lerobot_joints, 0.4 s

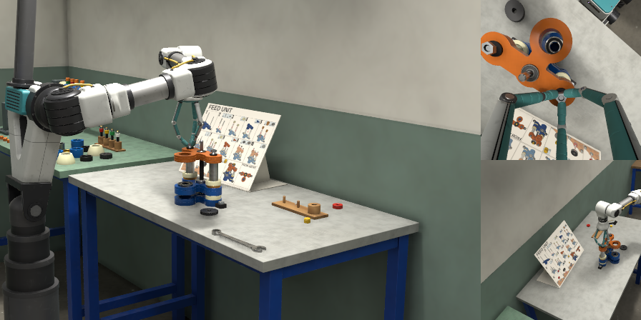R joints 107 14 -89 90 101 -94 -20, 603 59 188, 0 0 -100, -13 99 0, 12, tips 0 -12 199, 11 6 199, -10 8 199. Torso joints 281. Base. Camera -711 -2015 644, 58 79 -21, 81 -59 1
{"j1.pos": 107.3, "j2.pos": 13.6, "j3.pos": -88.6, "j4.pos": 90.0, "j5.pos": 101.1, "j6.pos": -94.2, "j7.pos": -20.4, "grip.pos": 7, "thumb_x.pos": 0.0, "thumb_y.pos": -11.6, "thumb_z.pos": 198.9, "index_x.pos": 11.1, "index_y.pos": 5.6, "index_z.pos": 199.2, "middle_x.pos": -10.1, "middle_y.pos": 7.9, "middle_z.pos": 199.0, "t1.pos": 281.0, "forward.pos": 0.0, "left.pos": 0.0, "turn_left.pos": 0.0}

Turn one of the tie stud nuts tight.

{"j1.pos": 110.1, "j2.pos": 13.2, "j3.pos": -92.7, "j4.pos": 89.1, "j5.pos": 104.1, "j6.pos": -91.1, "j7.pos": 41.3, "grip.pos": 0, "thumb_x.pos": 0.0, "thumb_y.pos": 0.2, "thumb_z.pos": 195.0, "index_x.pos": -6.4, "index_y.pos": -2.3, "index_z.pos": 192.3, "middle_x.pos": 4.9, "middle_y.pos": -5.1, "middle_z.pos": 192.0, "t1.pos": 282.7, "forward.pos": 0.0, "left.pos": -0.1, "turn_left.pos": 0.0}
